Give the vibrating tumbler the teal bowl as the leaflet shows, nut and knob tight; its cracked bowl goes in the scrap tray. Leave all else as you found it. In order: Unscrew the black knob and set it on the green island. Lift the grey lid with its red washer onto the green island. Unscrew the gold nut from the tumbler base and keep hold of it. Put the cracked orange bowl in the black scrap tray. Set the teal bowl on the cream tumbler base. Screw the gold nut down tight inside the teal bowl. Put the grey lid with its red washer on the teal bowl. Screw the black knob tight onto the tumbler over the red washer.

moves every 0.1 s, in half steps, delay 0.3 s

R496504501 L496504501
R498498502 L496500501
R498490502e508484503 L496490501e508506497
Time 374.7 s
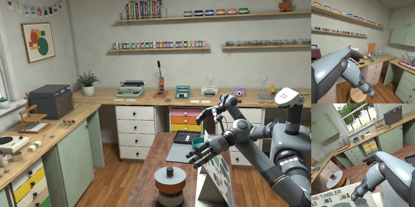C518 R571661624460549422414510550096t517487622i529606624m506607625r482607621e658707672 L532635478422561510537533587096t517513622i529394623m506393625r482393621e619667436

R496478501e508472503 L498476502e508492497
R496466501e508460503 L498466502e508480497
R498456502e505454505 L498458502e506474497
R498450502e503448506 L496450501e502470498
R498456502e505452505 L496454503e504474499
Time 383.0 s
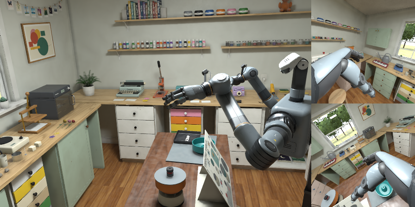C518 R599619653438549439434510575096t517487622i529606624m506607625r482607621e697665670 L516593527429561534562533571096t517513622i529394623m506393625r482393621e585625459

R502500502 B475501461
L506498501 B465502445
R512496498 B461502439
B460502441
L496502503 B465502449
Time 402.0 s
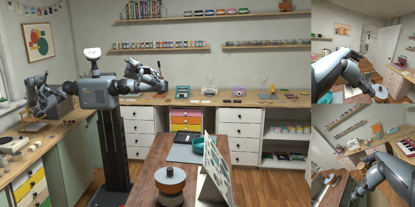C518 R330619645583548472463509407096t517487622i529606623m506607625r482607621e272663727 L481593629503561421409534522096t517513622i529394623m506393625r482393621e513632730

B548499499
B537499499
B526498498
B513498498
hold
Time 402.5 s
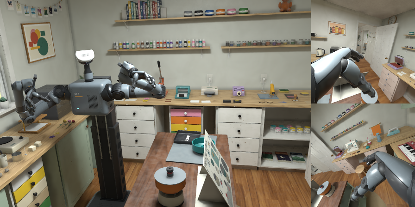C518 R325619616583549472463509408096t517487622i529606623m506607625r482607621e266663697 L476594599503562421409533523096t517513622i529394623m506393625r482393621e506632698

hold
hold
hold
hold
hold
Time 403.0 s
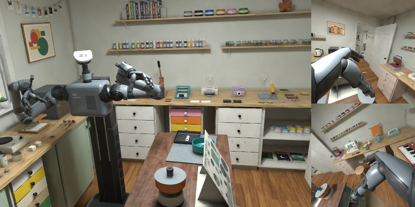C518 R323618614582548471462509408096t517487622i529606623m506607625r482607621e264663691 L474593596502561421409533523096t517513622i529394623m506393625r482393621e504632691

hold
hold
hold
R504502499 L504504501500500500500 B500500500
L504506499 B505500500
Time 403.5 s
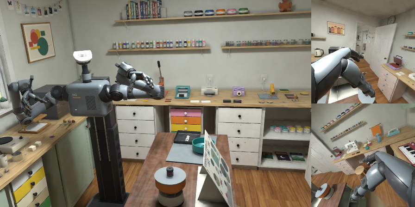C518 R323619613583548471462509408096t517487622i529606623m506607625r482607621e264663691 L474593595503561421409534523096t517513622i529394623m506393625r482393621e504632691

B516500500
B529500501
B541500505
B551501507
B558501506
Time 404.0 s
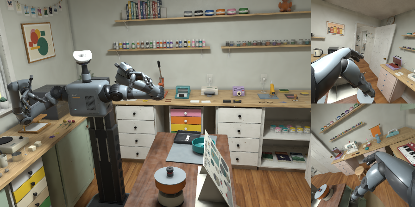C518 R322618611582548470461508408096t517487622i529606623m506607625r482607621e263663689 L472593592502561421409534524096t517513622i529394623m506393625r482393621e503633688

B562501503
B563501502
B562501502
B557501502
B550501500
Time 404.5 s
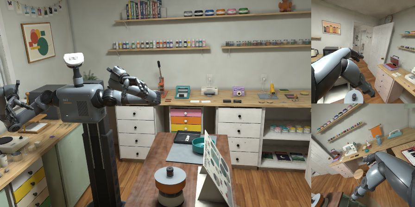C518 R315619580582548471462509408096t517487622i529606623m506607625r482607621e257663662 L466594562502561421409534523096t517513622i529394623m506393625r482393621e497633661

B540501500
B528501499
R507496507 B514501499
B504501500
R507496509 B500501504
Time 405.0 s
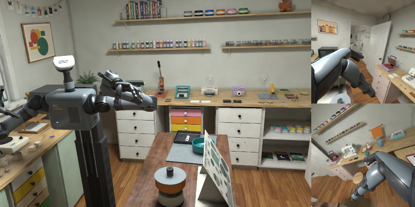C518 R310620553583548472463510408096t517487622i529606623m506607625r482607621e251663633 L461594536503562421409534523096t517513622i529394623m506393625r482393621e491633634

B501501511
B503501520
B504501528
B505501534
R508500497 L508502499 B505501539
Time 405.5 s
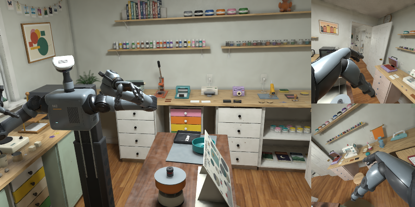C518 R312618551583548473465509407096t517487622i529606623m506607625r482607621e250663628 L463593538505561421408534521096t517513622i529394623m506393625r482393621e491633632

B506501545
R508500501 B507501550
L504504499 B508501556
B509501560
B510501565
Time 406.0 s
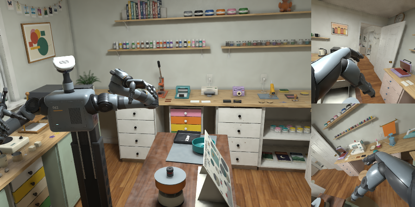C518 R329619541586548485479509403096t517487622i529606623m506607625r482607621e256663610 L480593549516561423406534507096t517513622i529394623m506393625r482393621e494633646

R508500499 B510502569
L506502503 B510502573
R506502499 B510502579
B511502582
B511502581
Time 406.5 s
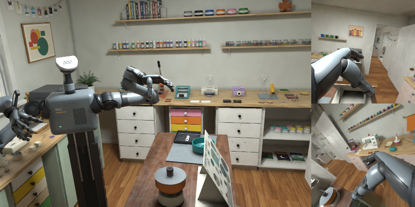C518 R359618530587549506502509400096t517487622i529606623m506607625r482607621e271663581 L504593574534561428407534485096t517513622i529394623m506393625r482393621e494633670

B512502581
B512502582
B512502584
B511502584
B511502586
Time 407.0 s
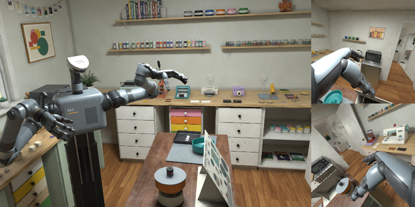C518 R401619526581549533532510406096t517487622i529606623m506607625r482607621e298665552 L526594613554562442416533458096t517513622i529394623m506393625r482393621e486630701

B512503586
B512503583
B511503578
B511503575
B510503572
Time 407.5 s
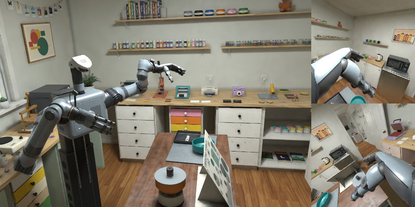C518 R441619538566548557561509421096t517487622i529606623m506607625r482607621e337665529 L531593660570561463434534433096t517513622i529394623m506393625r482393621e468630730

B509503569
B508504566
B507504563
B507504559
R504502503 B507504555
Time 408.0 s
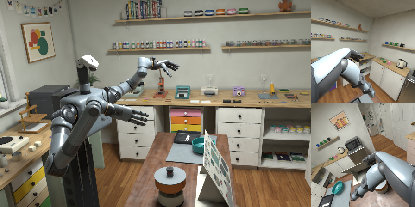C518 R473619558548548573580509441096t517487622i529606623m506607625r482607621e376666519 L525593700577561483455534417096t517513622i529394623m506393625r482393621e445630750

B506504550
L500502500 B504504542
R494502497 B504504538
R496502497 B503504533
L500502498 B502504527
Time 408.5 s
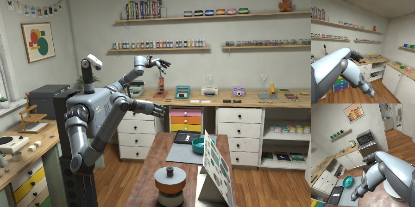C518 R493619578532549581591509459096t517487622i529606623m506607625r482607621e406665520 L515594728579561499473533410096t517513622i529394623m506393625r482393621e424630760

R502502500 B502504521
B501504515
R498502498 L502502498 B500504507
L500502498
hold
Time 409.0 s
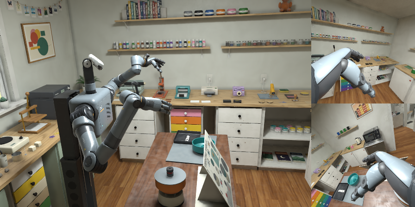C518 R500619588523549584594509468096t517487622i529606623m506607625r482607621e421666523 L507594740579561507483534407096t517513622i529394623m506393625r482393621e413629763

hold
hold
hold
hold
hold
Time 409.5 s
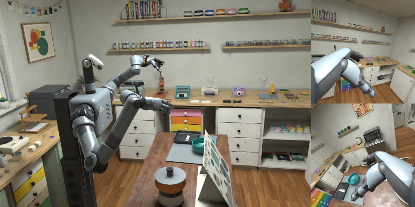C518 R499619588523548584595509469096t517487622i529606623m506607625r482607621e422666523 L506593740579561508483534407096t517513622i529394623m506393625r482393621e411629763

hold
B500500500
Rr500495501
Rr502473499
Rr505441478
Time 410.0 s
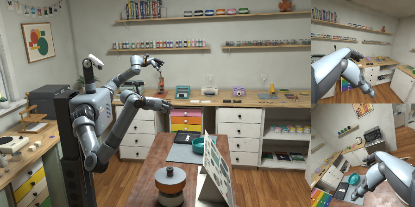C518 R500619589523548584595509469096t517487622i529606623m506607625r482607621e422666523 L506594740579561508483534407096t517513622i529394623m506393625r482393621e411629763

Rr504442453
Rr502466449
hold
Rr500499491
Rr500500497
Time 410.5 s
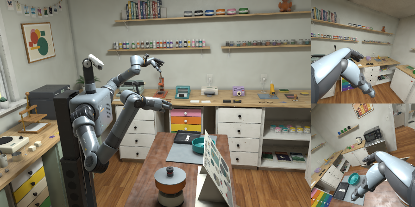C518 R500619589523548584595509469096t517487622i529606623m506607625r487543588e422666523 L506594740579561508483534407096t517513622i529394623m506393625r482393621e411629763

hold
R499502504502500500500
R496500512506498503500
R495496522509496505500e507486495
R492494529513494508500e505480491
R489492537517494510500e507480491
R486492545522494515500e507480491
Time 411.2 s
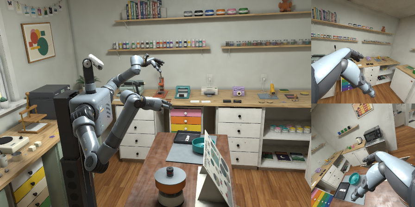C518 R499618590522547585595511470096t517487622i529606623m506607625r487540567e423666523 L506594740579561508483534407096t517513622i529394623m506393625r482393621e411629763

R483490552528492520500e508476489
R478490556531490524500e508474489
R476488557534490529500e508472489
R474488559536492535500e508468487
R472488559539492544500e508464487
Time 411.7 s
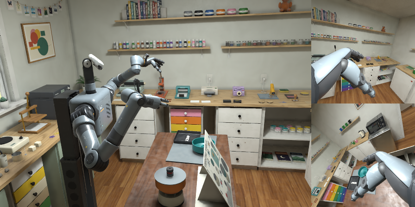C518 R495615601512533594594527479096t517487622i529606623m506607625r487540567e423661521 L506594740579561508483534407096t517513622i529394623m506393625r482393621e411629763

R472488559543494552500e508462489
R474484555546496561500e508462489
R479480552550496567500e508458489
R485474548550498575500e508456487
R492468545555502584500e513454494
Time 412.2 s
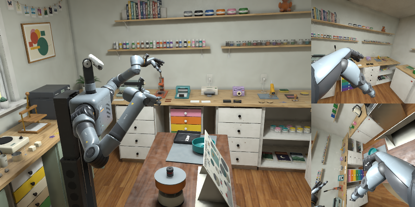C518 R487610617498501600578563501096t517487622i529606623m506607625r487540567e425653518 L506593740579561508483534407096t517513622i529394623m506393625r482393621e411629763

R503464539560504593500e509450493
R518464531561508601500e509450493
R538470521562514609500e512450498
R553482509563518615500e510450499
R571492499566522622500e504448497
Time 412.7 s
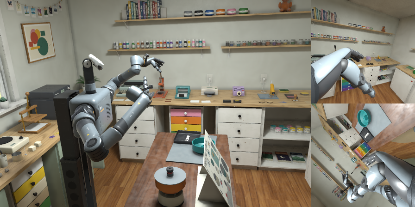C518 R484600629515457589517590540096t517487622i529606623m506607625r487540567e426642515 L506594740579561508483534407096t517513622i529394623m506393625r482393621e411629763

R584496491569528620500e512448502
R586496487570534612500
R586496489569538604500
R582502491567538602500
R574514492567540602500
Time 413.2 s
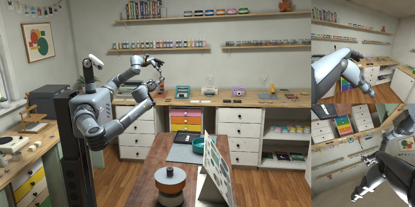C518 R501595631577467555454531583096t517487622i529606623m506607625r487540567e429629515 L506594740579561508483534407096t517513622i529394623m506393625r482393621e411629763

R564524486566542598500e521428523
R555532479564546593500e511422522
R549534468565552585500e503418523
R540534457564560577500e497422524
R531530446561566571500e491424525
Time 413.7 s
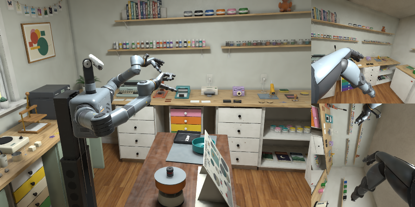C518 R523600628591535522500448585096t517487622i529606623m506607625r487540567e436614520 L506594740579561508483534407096t517513622i529394623m506393625r482393621e411629763

R523530436560572563500e487428524
R514526427558578552500e481430524
R503520418552584545500e478432525
R493514414548586537500e474436525
R482510411545588528500e471440524
